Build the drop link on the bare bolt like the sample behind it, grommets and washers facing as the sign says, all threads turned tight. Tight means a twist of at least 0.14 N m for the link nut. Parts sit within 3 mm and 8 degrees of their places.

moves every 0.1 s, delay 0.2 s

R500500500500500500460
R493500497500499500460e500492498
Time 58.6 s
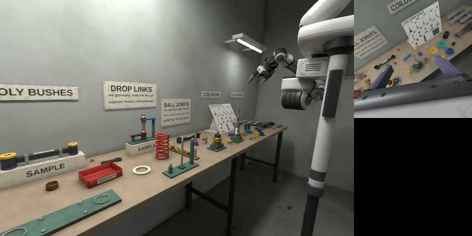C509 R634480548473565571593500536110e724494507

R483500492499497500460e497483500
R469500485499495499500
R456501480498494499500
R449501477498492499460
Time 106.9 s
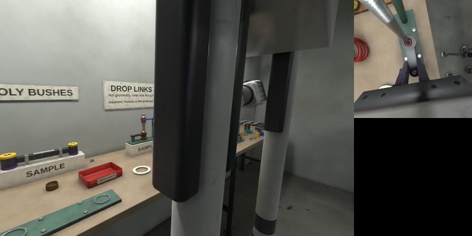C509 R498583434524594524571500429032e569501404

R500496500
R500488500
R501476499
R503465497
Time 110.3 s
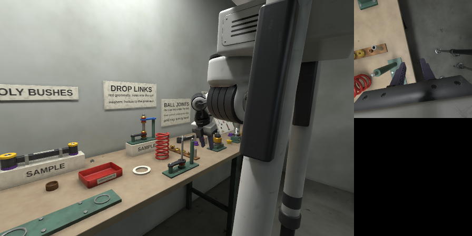C509 R541565443524594524571500429038e613489409

B490459500
B490457500
B490456500
B490455500
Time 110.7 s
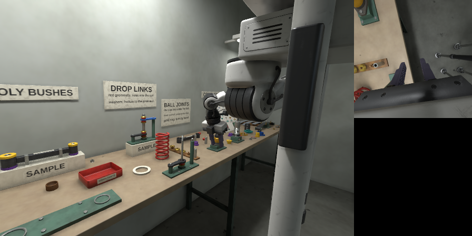C509 R556564453524594524571500429038e628489419

B490454500
B490453500
B490453500
B489453500
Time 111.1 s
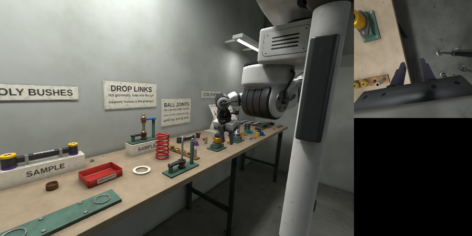C509 R572565465524594524571500429038e644489431

B489453500
B489453500
B490453500
B490453501
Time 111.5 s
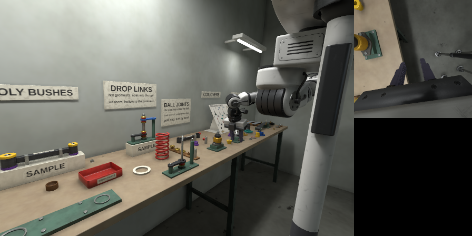C509 R587564475524594524571500429038e656489440

B490453501
B489454500
B489455500
B490455500
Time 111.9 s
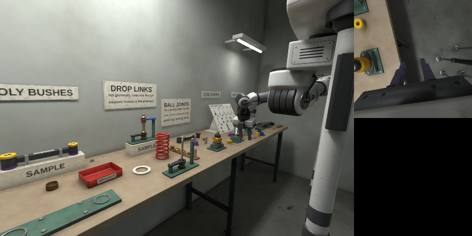C509 R605565488524594524571500430038e677489454

B491456500
B491458500
B491459500
B491460500
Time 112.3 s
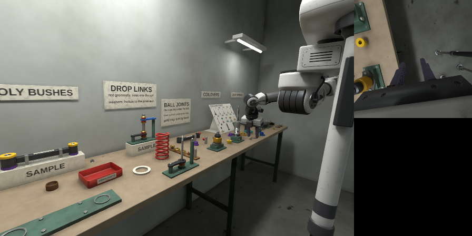C509 R621565500524594524571500430038e692489465

B491462500
B492464500
B492465500
B493467500
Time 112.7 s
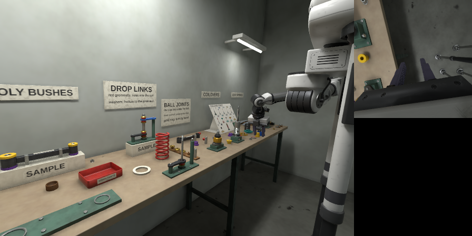C509 R634565509524594524571500430038e706489475

B493469500
B493472500
B494474500
B495476500
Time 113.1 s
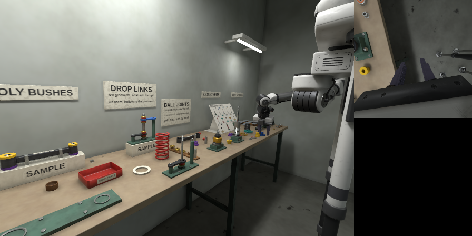C509 R645565517524594524571500430038e717489483

B495478500
B495480500
B496483500
B497486500
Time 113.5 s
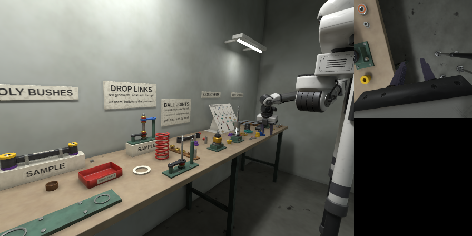C509 R653565522524594524571500430038e725489488

B498488501
B498491501
B498493500
hold
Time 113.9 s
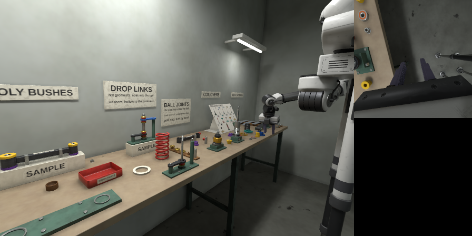C509 R657565525524594524571500430038e728489491

hold
hold
hold
hold
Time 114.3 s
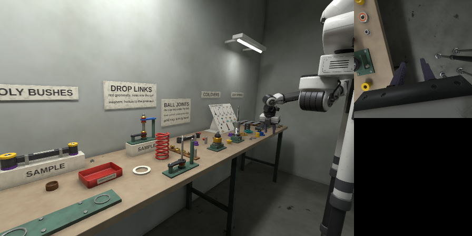C509 R658565526524594524571500430038e730489492

R499500508501496499504
R497500517502491498500
R494500528502485498500
R493499536503480498500
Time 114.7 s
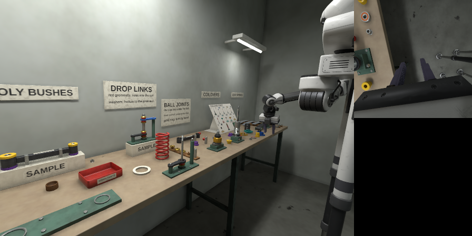C509 R657565529524593527575500434038e729488493

R492499540504478497500
R492500541505478497500
R491500541505478498500
R491500540505478499500
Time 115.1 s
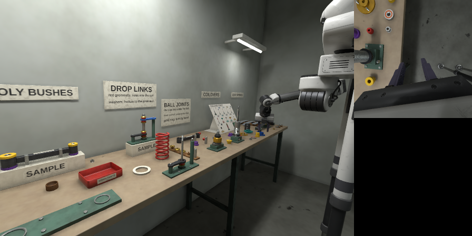C509 R653564545518591538591499459042e726488496

R490500540506478499500
R490501540506478499500
R490501540505477500500
R490502540505477501500
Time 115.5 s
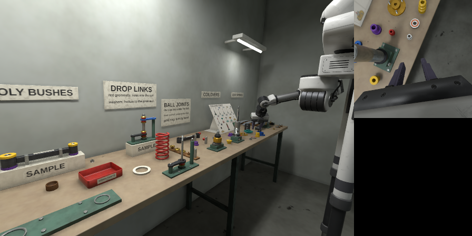C509 R649565562505587548600499490042e725489498

R490503539506478501500
R490504539506478501500
R489504539505478502500
R489506538505478502500e494508509
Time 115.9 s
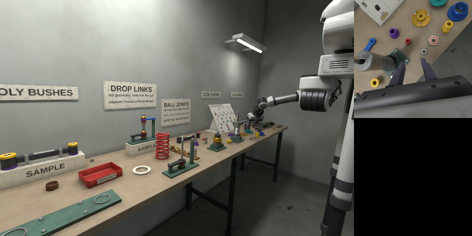C509 R644566579488583554597499523042e724492500

R489509538505478503500e492509511
R489512537505478503500
R490518533504480503500
R492522528504483503500
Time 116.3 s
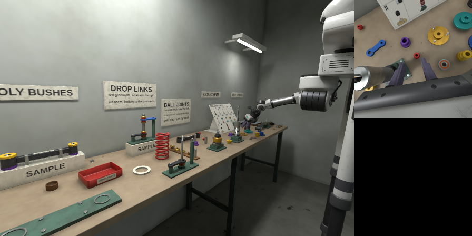C509 R639569593471580552587500549042e722495503

R495521517502490502500
R498516506501496501500
R499509501
R500504500
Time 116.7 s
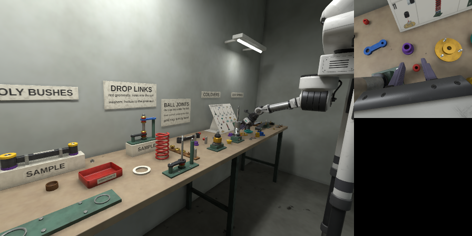C509 R636577602458577548575500566042e717504508

hold
hold
hold
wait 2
R502511500
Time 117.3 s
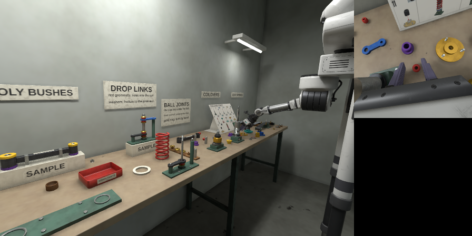C509 R636578602458577548575500566042e717506508

R503521501
R502527501
R500525500
R500521500
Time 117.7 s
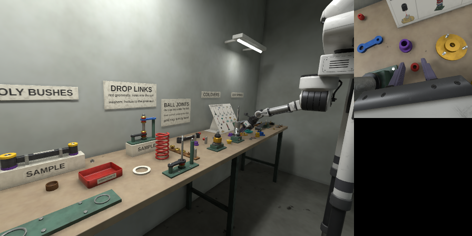C509 R637586602458577548575500566042e716510509

R500514500
R499507500
hold
hold
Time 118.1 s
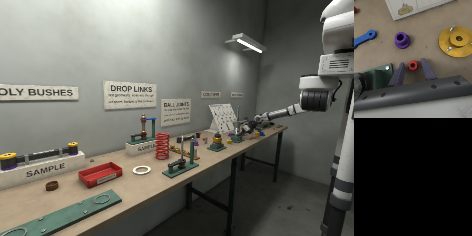C509 R637592602458577548575500566042e716513509

R501500500500500500460
R501500500500500500460
R500500500500500500460
hold
R500500500500500500463
hold
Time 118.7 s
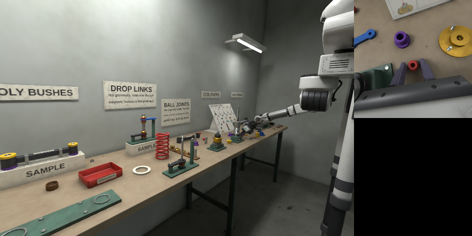C509 R637592602458577548575500566027e715514509

hold
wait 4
R500488500
R500474500
R499458500
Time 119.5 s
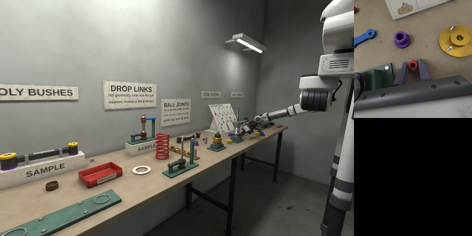C509 R637592602458577548575500566027e715514509

R499448499
R498442498
R498442498
R496443497
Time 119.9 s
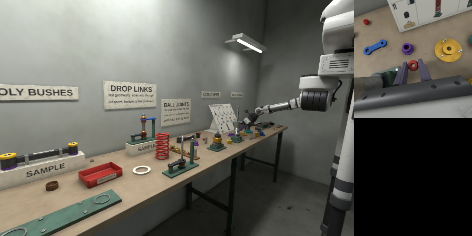C509 R637573602458576549575500566027e718505508

R494443495
R493443493
R491444491499499500500
R489445489
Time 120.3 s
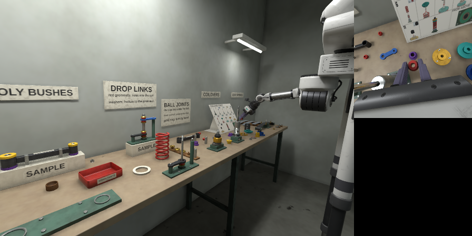C509 R634546600458576549575500566027e719488504

R485447486500499500500
R481449481
R478453477500499500500e496479494
R472461472e497490498
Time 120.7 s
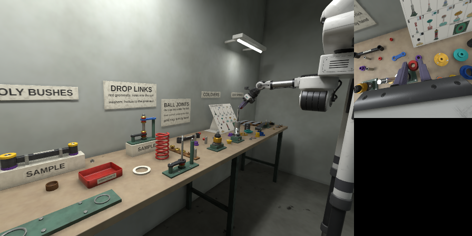C509 R628523593457577548574500567027e718476501

R467470467500498500500e498500502
R463482462e496500504
R461491460500498500500e494505508
R460497459e491500509
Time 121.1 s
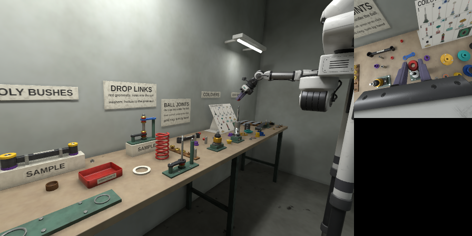C509 R616510579456577547573500568027e717473501

R459500458499498500500e488502513
R460500458e485503516
R460500458500498500500
R459500458500498500500e478497517
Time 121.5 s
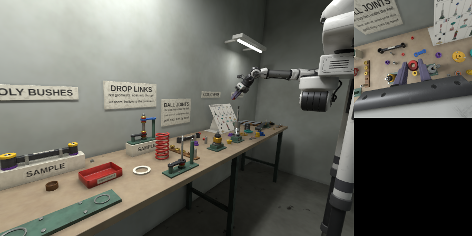C509 R602509563455577546572500570027e713474504

R459500458500498500500e474500520
R459500459500498501500e470500521
R460500459500498500500e464504524
R460500458500498500500e461500522
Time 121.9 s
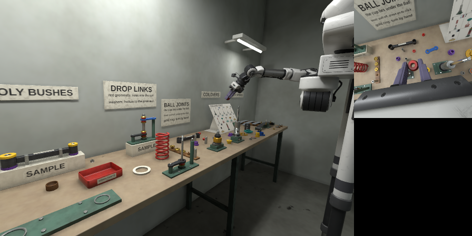C509 R583509542454577545570500572027e700473513

R460500458500498500500e457494518
R460500458500498500500e452499519
R460500458e448499517
R460500459500498500500e446502515
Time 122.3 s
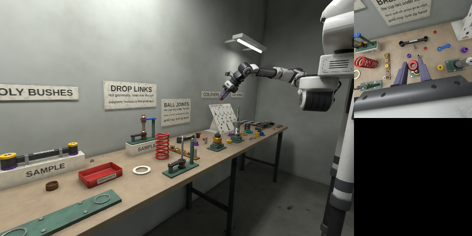C509 R569509526453577544568500573027e687472519

R460500459500498500500e442503511
R459500458e440501507
R459500458500498501500e437505503
R460499458e438504498
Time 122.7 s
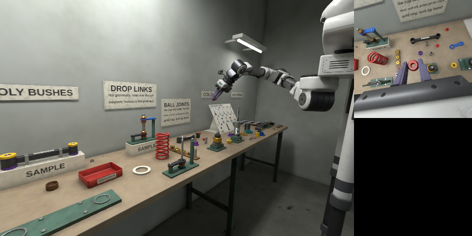C509 R551509505452577542566500575027e657473525

R460500458500498500500
R460500458500498500500
R460500458500498500500
R460500459500498500500e446496479
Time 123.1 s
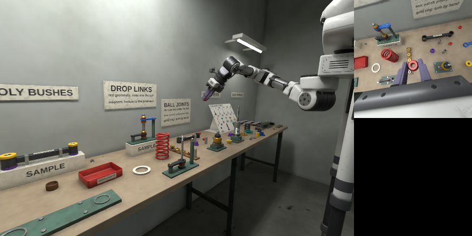C509 R537509489451577541565500576027e638473523

R459501459500498501500e444511479
R460506458500498501500e446515477
R462514459500498500500e451512474
R464522463
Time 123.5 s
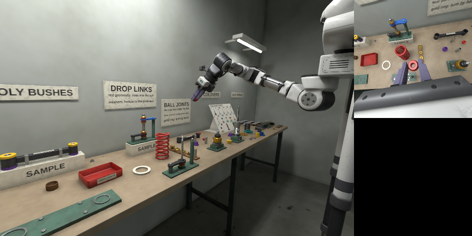C509 R520509470450577540563500578027e615472513

R468531467500498501500
R474542473
R481549480
R489551488
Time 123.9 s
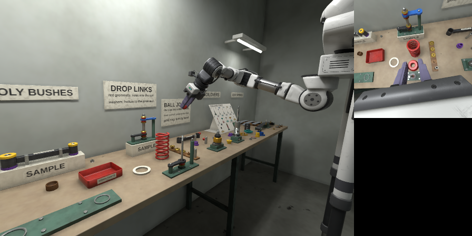C509 R505523453449577539561500579027e594480499

R495548493
R498536497
R499523499
R500511500
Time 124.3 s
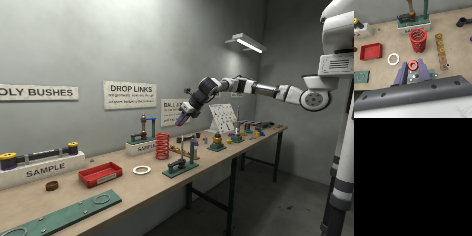C509 R502542449449576539561500579027e589489497

R501505500
hold
hold
hold
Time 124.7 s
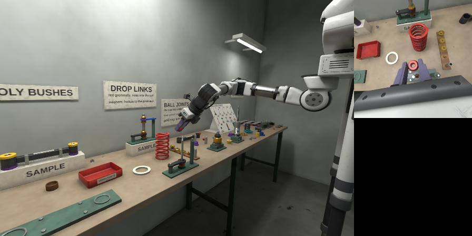C509 R502545449449576539561500579027e588491497

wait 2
R505500493
R509501486
R509502485
R507503489
R504504494
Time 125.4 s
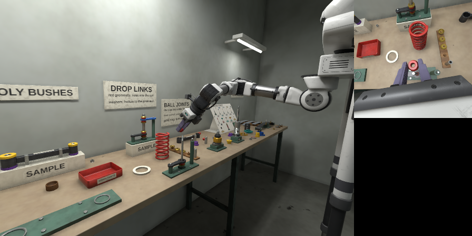C509 R505545446449576539561500579027e588491496

R501506498
R500507500
R500508500
R500513500
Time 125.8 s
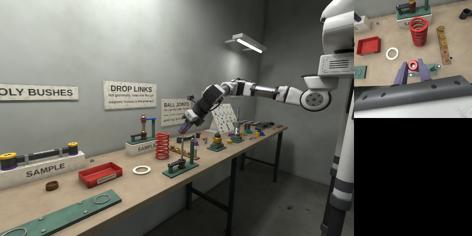C509 R506547444449576539561500579027e587492495

R500520500
R500532500
R500542500
R500548500
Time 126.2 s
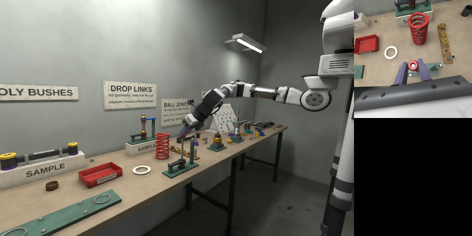C509 R506553444449576539561500579027e586495495

R500546500
R501538500
R501528500
R501519500
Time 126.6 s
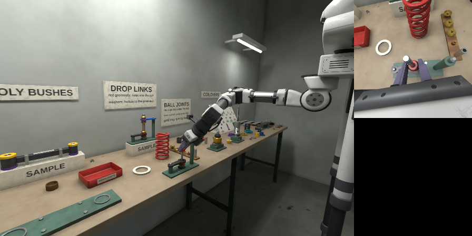C509 R506573444449576539561500579027e585507494

R500512500
R500506500
hold
R500501500499499499500
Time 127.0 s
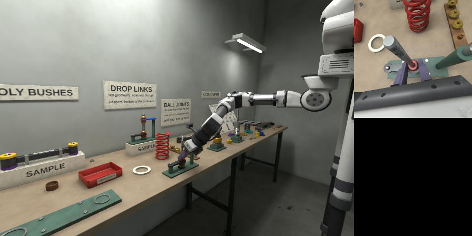C509 R506580444449576539561500579027e584510493

hold
hold
R501501500500500500515
hold
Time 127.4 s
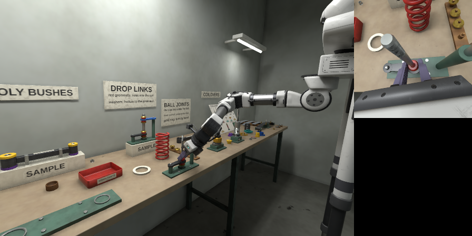C509 R506581444449577539560500580027e585510493

hold
hold
hold
hold
R499499500
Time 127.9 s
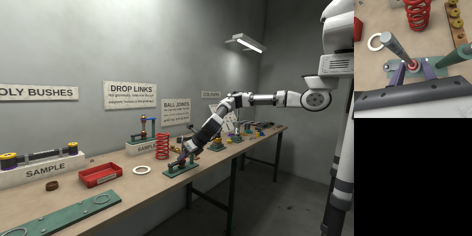C509 R507581444449577539560500580042e585510494

R499490501
R499477501
R500462501
R499451502500500500503
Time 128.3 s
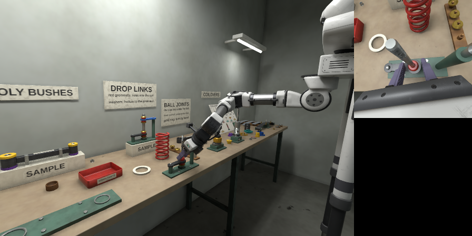C509 R506578444449577538560500580042e585509494

R499447508e507467506
R499449516e511468509
R498458528500501500500e517476515
R498469540500502499500
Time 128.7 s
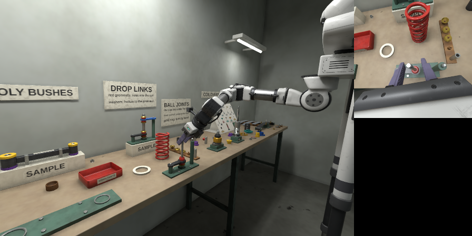C509 R506555447449577538560500580042e588495497

R497484549
R497494553500502500500
R497500555
R497501555500502500500
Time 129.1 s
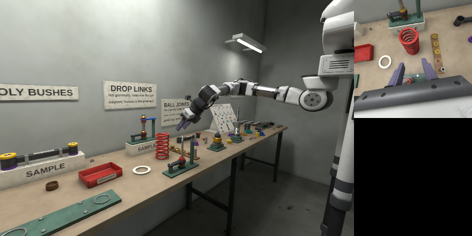C509 R504547466450577540562500578045e597491506

R497501556500502500500
R497502554500502500500
R498511551
R498523545501502500500
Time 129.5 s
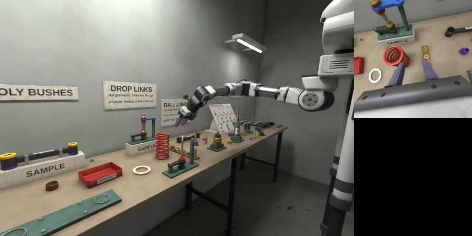C509 R502547489451577541564500577045e606492514

R498537534
R499547522500501501500
R500549511
R500545505
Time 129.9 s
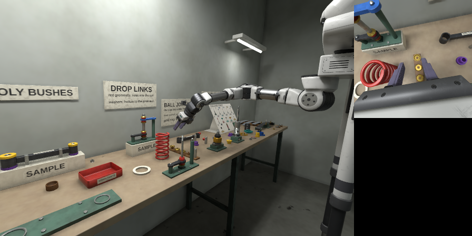C509 R500561504452577542566500575045e610501517

R500533501
R500520500
R500509500
R500504499
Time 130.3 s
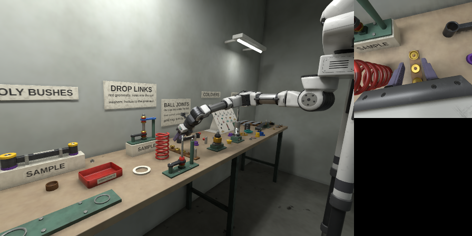C509 R500576506452577542566500575045e609509517

hold
hold
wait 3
R500510500e499503499
R500520500e498509498
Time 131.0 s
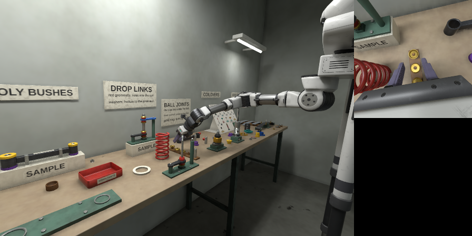C509 R500577506452577542566500575045e609510516

R500527500e497513497
R500526500e497513497
R500520499
R500513499
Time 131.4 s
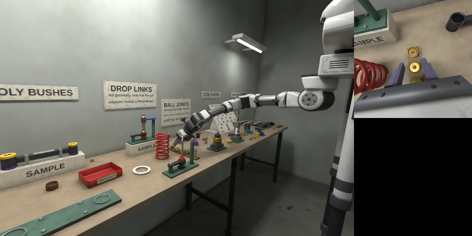C509 R500585506452577542566500575045e608514515

R500506500
hold
hold
R500500500500500500460
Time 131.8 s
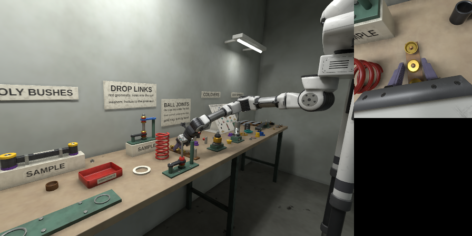C509 R500590505452577542566500575045e608516515

R500500500500500500460
R500500500500500500460
hold
R500500500500500500490
R500500500500500500490
R500500500500500500490
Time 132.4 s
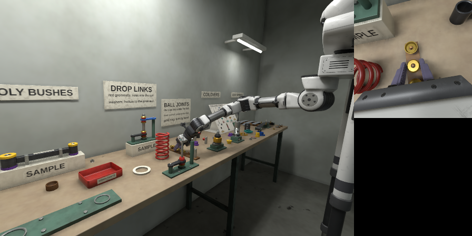C509 R500590506452577542566500575034e608516515

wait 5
R500488500
R500474500
R500458499
R500448496
R500443492
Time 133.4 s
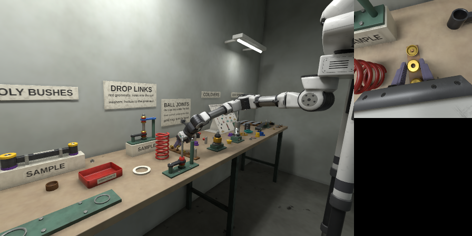C509 R500583505452577542566500575034e608514516

R500444488e501466500
R500446481500499500500
R500450473
R499458464501499500500
